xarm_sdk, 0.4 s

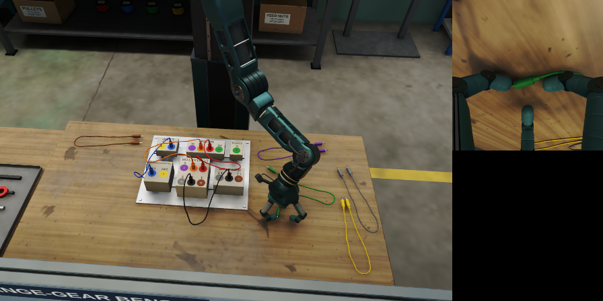R 430 268 843, 15 12 -98, -48 88 3, 47, tips 0 -33 137, 27 15 136, -27 16 136. Base. Camera 1019 159 1866, -63 -8 -77, -13 99 0
arm.set_servo_cartesian([430.0, 267.6, 842.6, 178.2, 11.0, -151.8])
arm.set_gripper_position(268)
arm.move_thumb(0.0, -32.6, 136.6)
arm.move_index(26.7, 15.4, 136.1)
arm.move_middle(-27.2, 15.7, 136.1)
base.move(0.0, 0.0, 0.0)

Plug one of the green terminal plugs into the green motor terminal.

arm.set_servo_cartesian([430.2, 267.6, 881.0, 178.7, 10.8, -151.7])
arm.set_gripper_position(277)
arm.move_thumb(0.0, -33.3, 137.3)
arm.move_index(29.0, 16.4, 136.2)
arm.move_middle(-27.3, 16.3, 136.1)
base.move(-0.2, 0.0, 0.0)
